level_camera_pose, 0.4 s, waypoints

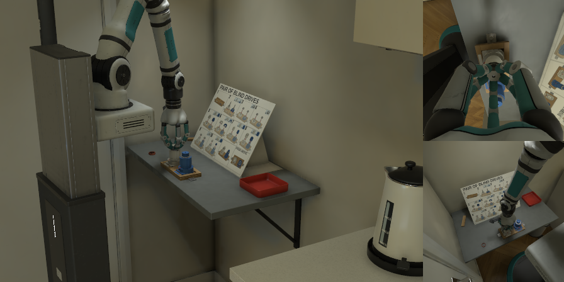R -148 699 2103, 0 100 0, 85 0 -53, 21, tips 0 -19 147, 19 -6 146, 11 15 147, -11 15 146, -17 -6 146. Base. Camera 792, 0 31 95, 100 1 0
R463675776500600500585500447021t500500500i500500500m500500500r500500500l500500500 B500500500

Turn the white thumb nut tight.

R463675776500600500516500401006t500509495i488504494m492489493r508491494l511503494
